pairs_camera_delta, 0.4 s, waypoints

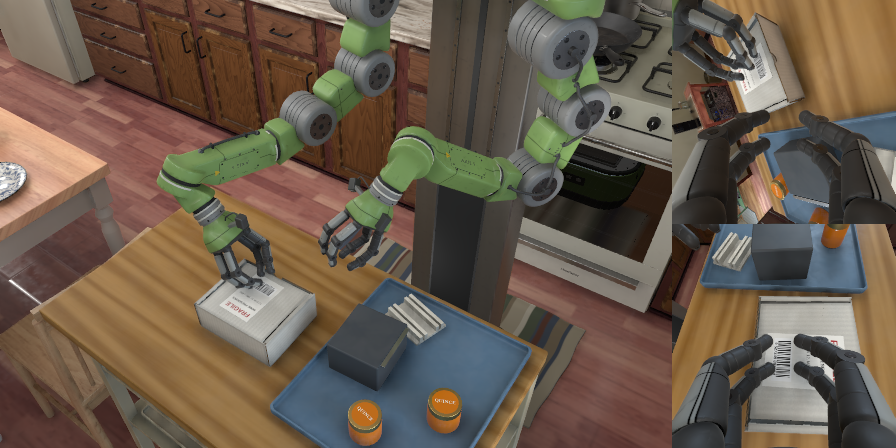R -159 106 1243, 56 79 26, -54 58 -61, 22, tips 19 -19 147, 18 19 146, -18 19 147, -18 -19 147. L 7 64 1196, -53 77 36, 73 20 65, 32, tips 19 24 147, 18 -24 147, -18 -24 147, -18 24 147. Base. Camera 1004, -4 -75 -67

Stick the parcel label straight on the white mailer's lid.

R: position x=-6 y=+2 z=+9 rotation rx=+0.2 ry=+0.0 rz=-0.1 grip=+1 thumb thumb_x=+0 thumb_y=+1 thumb_z=-1 index index_x=+0 index_y=-1 index_z=+0 middle middle_x=+0 middle_y=+0 middle_z=+0 ring ring_x=+0 ring_y=-1 ring_z=+0 | L: position x=+0 y=+0 z=+0 grip=-1 thumb thumb_x=+0 thumb_y=+0 thumb_z=+0 index index_x=+0 index_y=+0 index_z=+0 middle middle_x=+0 middle_y=+0 middle_z=+0 ring ring_x=+0 ring_y=+0 ring_z=+0 | base forward=+0 left=+0 turn_left=+0.0
